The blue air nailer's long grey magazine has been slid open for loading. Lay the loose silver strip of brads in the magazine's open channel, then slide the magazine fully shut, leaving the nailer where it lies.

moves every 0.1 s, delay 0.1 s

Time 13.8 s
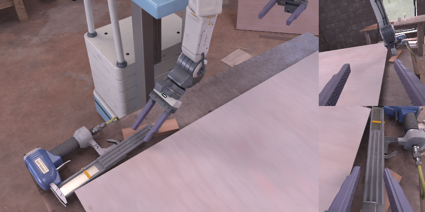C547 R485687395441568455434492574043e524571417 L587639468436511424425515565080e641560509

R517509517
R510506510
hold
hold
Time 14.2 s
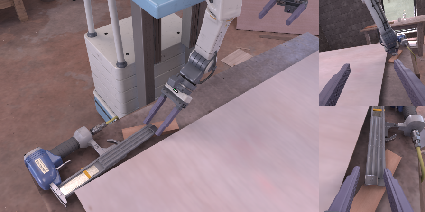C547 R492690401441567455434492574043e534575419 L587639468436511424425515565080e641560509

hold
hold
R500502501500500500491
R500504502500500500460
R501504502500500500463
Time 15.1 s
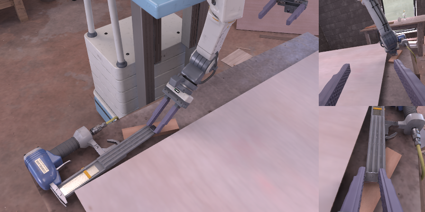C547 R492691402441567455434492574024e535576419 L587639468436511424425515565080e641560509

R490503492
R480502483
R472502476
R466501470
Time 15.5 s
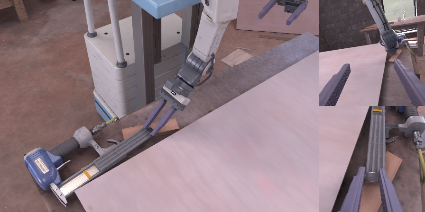C547 R489691399441567455433491574024e532576418 L587639468436511424425515565080e641560509

R463500468
R465499469
R468499473
R474499479
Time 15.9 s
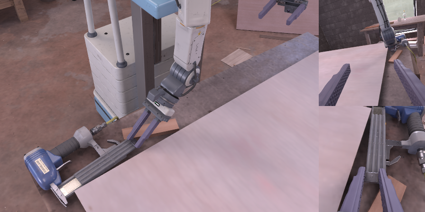C547 R477691388442568455433492574024e516575414 L587639468436511424425515565080e641560509

R480499484
R485499489
R489500492
R492500495
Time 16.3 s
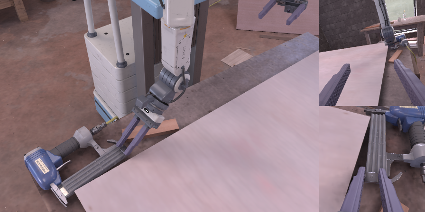C547 R471691382442568455433492574024e508574413 L587639468436511424425515565080e641560509

R494500496
hold
hold
hold
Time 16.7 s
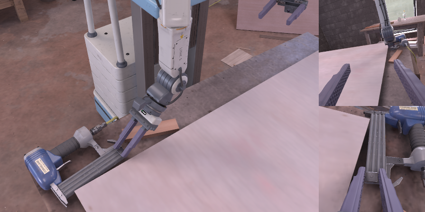C547 R469691381442568455433492574024e506574413 L587639468436511424425515565080e641560509

R500500500500500500500
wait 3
R500500500500500500520
hold
hold
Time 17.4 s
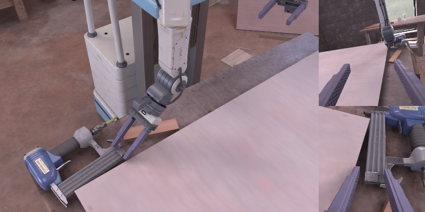C547 R469691381442568455433492574044e506574413 L587639468436511424425515565080e641560509

hold
R500496500500500500504
R500488501
R503477503499500501513
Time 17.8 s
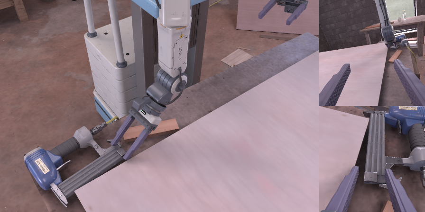C547 R469690381442568455434491574048e506574413 L587639468436511424425515565080e641560509

R510464508
R517457513500500500513
R523453518
R524457520500500500506
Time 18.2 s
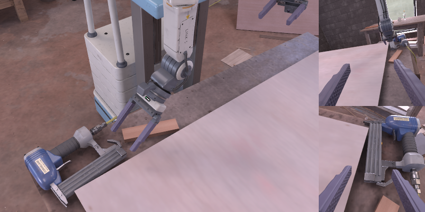C547 R473678384441567455433492574074e509564417 L587639468436511424425515565080e641560509

R522465518
R516476513
R509487507
hold
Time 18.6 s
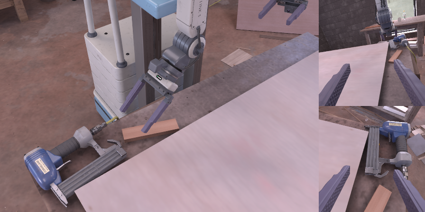C547 R480666390441567455433492574080e516551425 L587639468436511424425515565080e641560509

hold
hold
hold
hold
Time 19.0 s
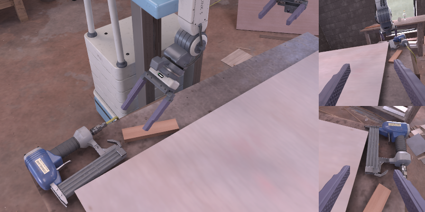C547 R481666390441567455433492574080e517550426 L587639468436511424425515565080e641560509

hold
hold
hold
hold
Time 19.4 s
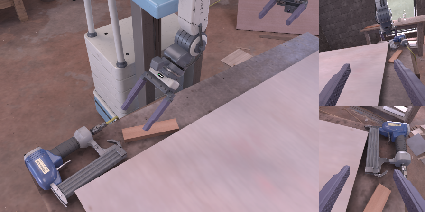C547 R481666390441567455433492574080e517550426 L587639468436511424425515565080e641560509

done
